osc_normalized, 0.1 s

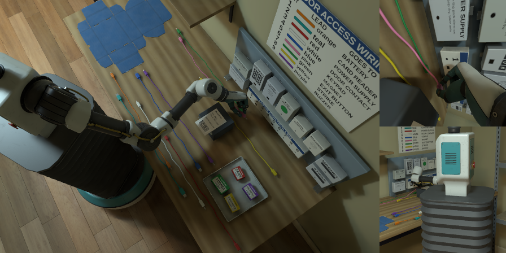R 426 -666 62, -32 -61 -72, 90 -43 -4, 2, tips 16 35 125, 16 58 126, 6 45 63, -10 42 57, -22 41 51. Base. Camera -100 -755 1216, 29 21 -93, 48 -87 -5

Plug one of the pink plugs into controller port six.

[0.033, 0.070, 0.017, -0.005, 0.005, 0.166, 1.00, 0.000, 0.013, -0.005, 0.000, -0.010, -0.003, 0.000, 0.000, 0.000, 0.000, 0.000, 0.000, 0.000, 0.000, 0.000, 0.000, 0.000, 0.000]
